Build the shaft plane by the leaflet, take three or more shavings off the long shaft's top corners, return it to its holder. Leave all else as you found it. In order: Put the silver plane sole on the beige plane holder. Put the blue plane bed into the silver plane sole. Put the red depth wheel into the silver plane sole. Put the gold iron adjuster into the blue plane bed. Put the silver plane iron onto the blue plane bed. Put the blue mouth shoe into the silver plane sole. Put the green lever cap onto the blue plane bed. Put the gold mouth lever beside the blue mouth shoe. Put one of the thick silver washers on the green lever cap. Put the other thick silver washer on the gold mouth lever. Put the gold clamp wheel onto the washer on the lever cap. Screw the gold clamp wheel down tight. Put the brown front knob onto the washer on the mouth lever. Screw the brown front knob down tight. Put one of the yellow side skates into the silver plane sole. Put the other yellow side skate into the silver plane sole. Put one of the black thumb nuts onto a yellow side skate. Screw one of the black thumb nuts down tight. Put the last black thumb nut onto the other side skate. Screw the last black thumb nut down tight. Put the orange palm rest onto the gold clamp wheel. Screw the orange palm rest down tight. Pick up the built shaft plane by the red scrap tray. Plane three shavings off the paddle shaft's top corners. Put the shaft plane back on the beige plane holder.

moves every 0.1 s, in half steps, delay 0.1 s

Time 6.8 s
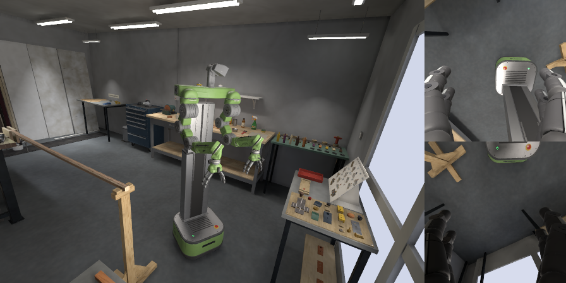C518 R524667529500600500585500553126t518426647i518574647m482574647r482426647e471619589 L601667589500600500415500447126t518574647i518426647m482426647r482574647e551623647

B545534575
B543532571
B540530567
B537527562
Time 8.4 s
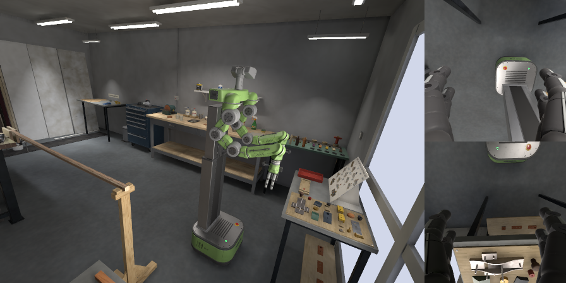C518 R621666543500600500551500586126t518426647i518574647m482574647r482426647e552619573 L662666632500600500449500414126t518574647i518426647m482426647r482574647e594623662

hold
E495502
E478509
E450521
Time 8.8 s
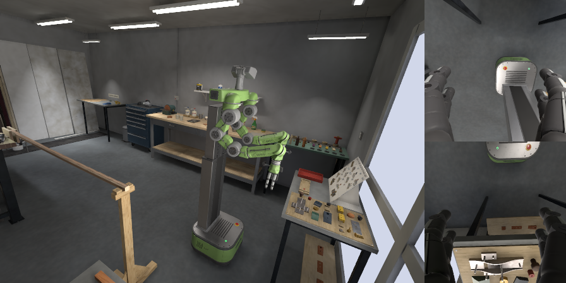C518 R622667543500600500551500586126t518426647i518574647m482574647r482426647e552619573 L663667632500600500449500414126t518574647i518426647m482426647r482574647e594623661

E419535
E390548
E366558
E350564
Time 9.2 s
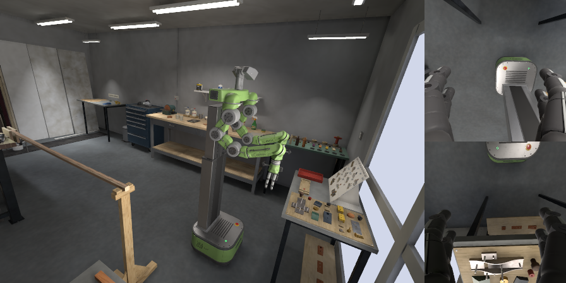C518 R621666543500600500551500586126t518426647i518574647m482574647r482426647e552619573 L662666632500600500449500414126t518574647i518426647m482426647r482574647e594623662

E343567
E345567
E355562
E374554
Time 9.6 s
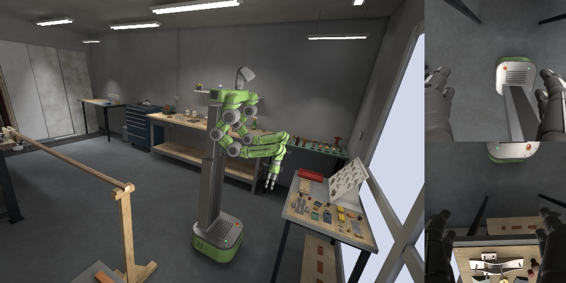C518 R621666543500600500551500586126t518426647i518574647m482574647r482426647e552619573 L663666632500600500449500414126t518574647i518426647m482426647r482574647e594623661

E401543
E433529
hold
hold
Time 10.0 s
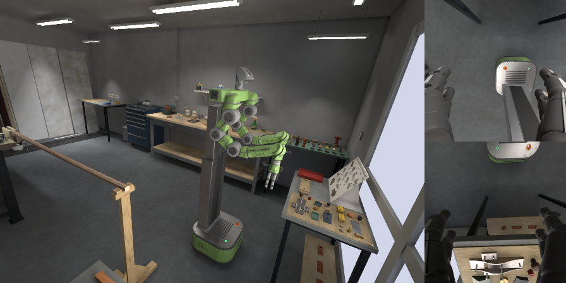C518 R621666543500600500551500586126t518426647i518574647m482574647r482426647e552619573 L663666632500600500449500414126t518574647i518426647m482426647r482574647e594623662

hold
hold
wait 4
L499500498
L499502494496500500500
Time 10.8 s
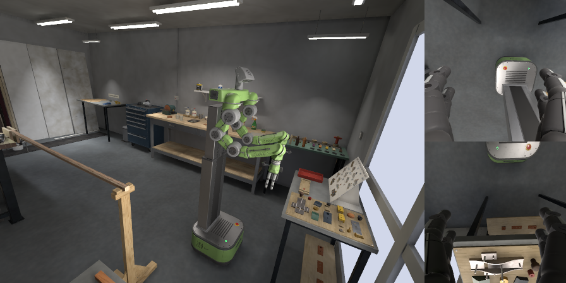C518 R621666543500600500551500586126t518426647i518574647m482574647r482426647e552619573 L663666632500600500449500414126t518574647i518426647m482426647r482574647e594623661

L497504488491500501500
L497506483488500500500
L497508476487500501500
L499510470484502500500e498502501
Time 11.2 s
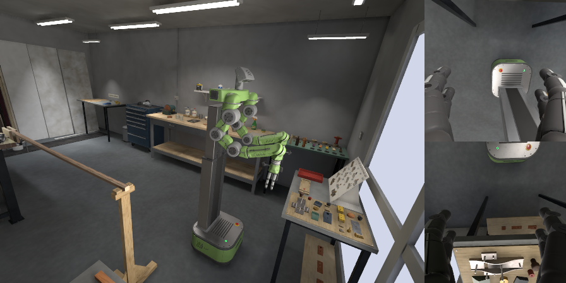C518 R621666543500600500551500586126t518426647i518574647m482574647r482426647e552619573 L662668628499600494449494414126t518574647i518426647m482426647r482574647e594624662

L501510467480502498500e497500502
L503510461476500498500e495502503
L505510457473498498500e497504502
L508508455472498496500e495504503
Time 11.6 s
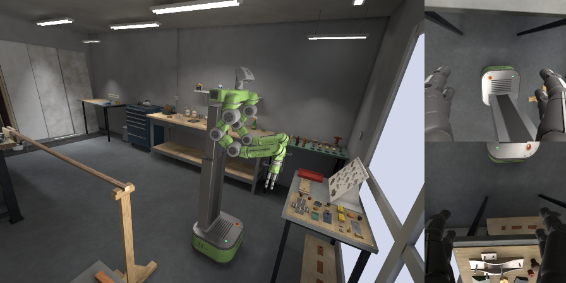C518 R621666543500600500551500586126t518426647i518574647m482574647r482426647e552619573 L663670619500598478448481417126t518574647i518426647m482426647r482574647e594625662

L514504452471498494500e495504503
L517500450467496492500e495506503
L523498449465494488500e492506502
L530494452464492487500e490506503
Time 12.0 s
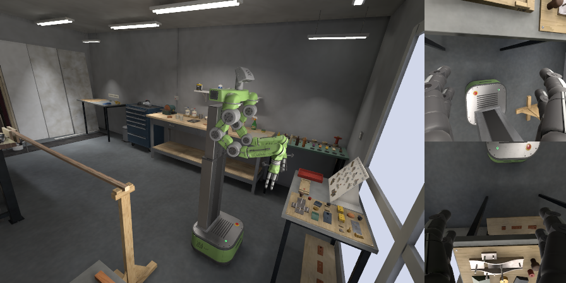C518 R621666543500600500551500586126t518426647i518574647m482574647r482426647e552619573 L667671608505590456449465422126t518574647i518426647m482426647r482574647e593626662

L536490455464490482500e490506503
L543486463464488479500e490508503
L550482470463484478500e490508503
Re500498500 L558478480464480475500e489510504
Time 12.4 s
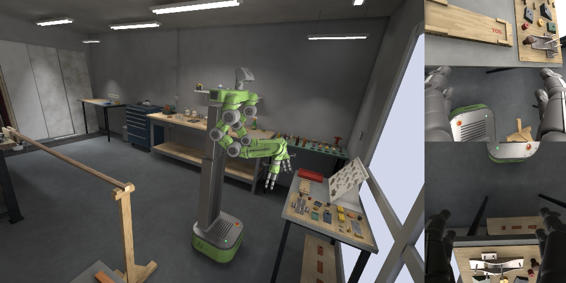C518 R621666543500600500551500586126t518426647i518574647m482574647r482426647e552619573 L677668598520574435449451429126t518574647i518426647m482426647r482574647e591627663

L565476492468476470500e489510504
L571474506472472468500
L574476523473468467500e488508503
L576476538478462467500e486504504
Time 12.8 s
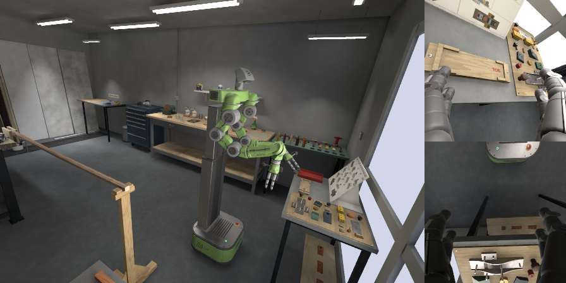C518 R621666543500600500551500586126t518426647i518574647m482574647r482426647e552619573 L692663597546551427451446432126t518574647i518426647m482426647r482574647e590629663

Re500498500 L574478558482456466500e486508504
Re500496500 L569484577487452466500e485512502
Re500494500 L563488590492450467500e488510503
L556494597499448470500e492506502
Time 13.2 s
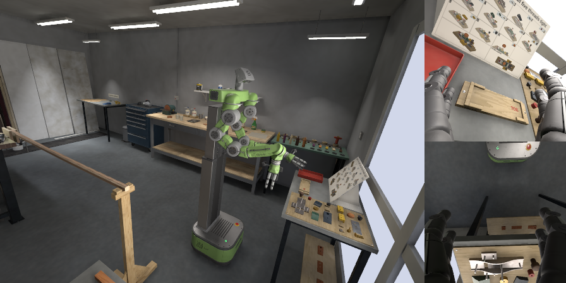C518 R621666543500600500551500586126t518426647i518574647m482574647r482426647e552619573 L710658611577528442461448424126t518574647i518426647m482426647r482574647e587631664

Re500496500 L546498589502448473500e498506501
L536502572508452474500
Re502510499 L531500552513456478500
L527494542517456481500e528496493
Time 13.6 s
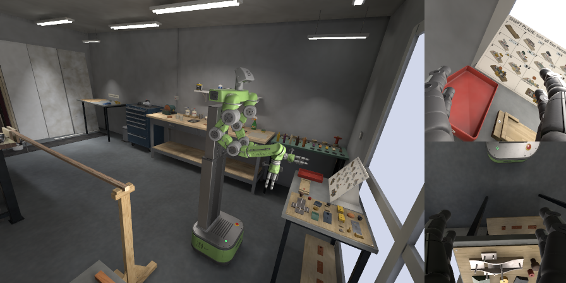C518 R621666543500600500551500586126t518426647i518574647m482574647r482426647e552618573 L720658629596512474482457412126t518574647i518426647m482426647r482574647e587633664

L524488544516454484500e533500489
L520488553513450487500e536500486
L514482559511448491500e539496484
L504490561511448498500e538494482
